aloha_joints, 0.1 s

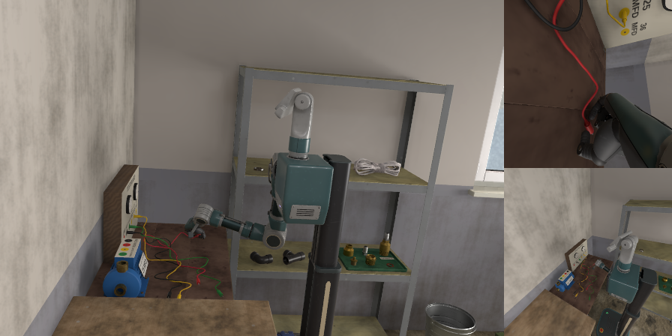R joints -4 13 16 104 -30 -80 10, 382 -464 2, -37 -47 -80, 80 -60 -2, 12, tips 18 28 106, 17 66 108, 6 43 74, -10 41 66, -21 39 60. Torso joints 746. Base. Camera 414 1512 851, -13 -96 -24, -99 11 8
[-0.073, 0.220, 0.284, 1.820, -0.525, -1.390, 0.182, 0.13, 0.018, 0.028, 0.106, 0.017, 0.066, 0.108, 0.006, 0.043, 0.074, -0.010, 0.041, 0.066, -0.021, 0.039, 0.060, 0.746, 0.000, 0.000, 0.000]

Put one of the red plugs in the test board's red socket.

[-0.073, 0.219, 0.283, 1.815, -0.526, -1.385, 0.186, 0.12, 0.018, 0.029, 0.106, 0.017, 0.065, 0.108, 0.006, 0.044, 0.073, -0.010, 0.041, 0.065, -0.021, 0.039, 0.059, 0.746, 0.000, 0.000, 0.000]
